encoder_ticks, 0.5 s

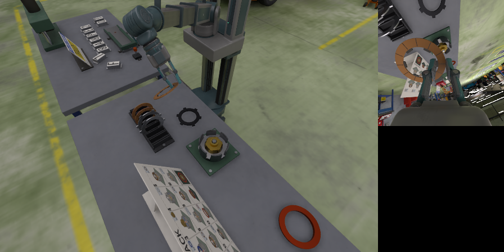R joints -33 108 147 147 32 -100 -34, 605 500 287, -21 49 -85, -93 18 33, 21. Torso joints 599. Base. Camera 862 976 735, -33 -49 -81, -82 58 -2
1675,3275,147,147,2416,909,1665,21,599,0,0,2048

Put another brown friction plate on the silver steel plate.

1504,3220,174,174,2178,909,1667,0,599,0,0,2048
